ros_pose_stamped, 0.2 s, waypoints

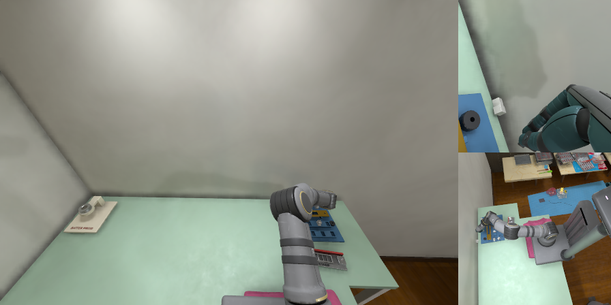R 595 -168 885, 26 -8 -96, 87 44 20, 0, tips 13 33 105, 14 44 106, 5 37 62. Base. Camera 28 161 1576, 81 3 -58, 3 -100 0
pose: {position: {x: 0.5945, y: -0.1678, z: 0.8851}, orientation: {x: 0.527, y: 0.839, z: 0.036, w: 0.135}}
gripper: {position: 0.0000}
thumb: {thumb_x: 0.0125, thumb_y: 0.0332, thumb_z: 0.1050}
index: {index_x: 0.0139, index_y: 0.0436, index_z: 0.1056}
middle: {middle_x: 0.0051, middle_y: 0.0369, middle_z: 0.0621}
base: {forward: 0.0000, left: 0.0000, turn_left: 0.000}

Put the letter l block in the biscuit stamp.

pose: {position: {x: 0.6010, y: -0.1526, z: 0.8817}, orientation: {x: 0.408, y: 0.899, z: -0.001, w: 0.160}}
gripper: {position: 0.0271}
thumb: {thumb_x: 0.0126, thumb_y: 0.0115, thumb_z: 0.1044}
index: {index_x: 0.0124, index_y: 0.0666, index_z: 0.1048}
middle: {middle_x: 0.0052, middle_y: 0.0369, middle_z: 0.0623}
base: {forward: 0.0004, left: -0.0005, turn_left: 0.000}
